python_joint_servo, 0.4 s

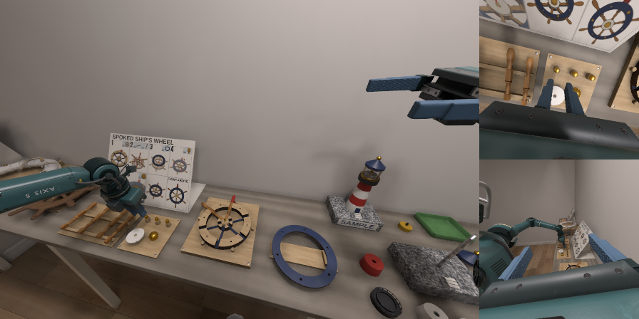R joints 48 46 14 108 -54 86 -26, 373 -246 485, 19 98 -7, 97 -18 13, 110. L joints 91 61 -103 93 -94 67 19, 515 342 80, 19 -6 -98, -24 -97 1, 23. Torso joints 381. Base. Camera 119 -2 525, 86 -2 -51, -2 -100 0
right.servo_j([0.839, 0.806, 0.241, 1.890, -0.948, 1.503, -0.451])
right.gripper.move(0.110)
left.servo_j([1.584, 1.071, -1.789, 1.628, -1.634, 1.171, 0.337])
left.gripper.move(0.023)
torso.move(0.381)
base.move(0.000, 0.000, 0.000)

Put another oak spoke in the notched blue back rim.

right.servo_j([0.841, 0.806, 0.240, 1.889, -0.948, 1.504, -0.451])
left.servo_j([1.568, 1.119, -1.777, 1.387, -1.532, 1.318, 0.027])
